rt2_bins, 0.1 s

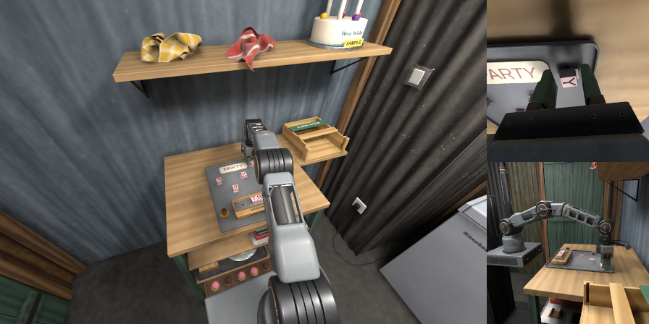R 670 -145 895, 1 0 -100, 11 -99 0, 38. Base. Camera 18 138 1523, 69 -25 -67, -34 -94 0

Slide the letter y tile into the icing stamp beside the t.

0 128 128 127 128 128 128 224 128 128 128
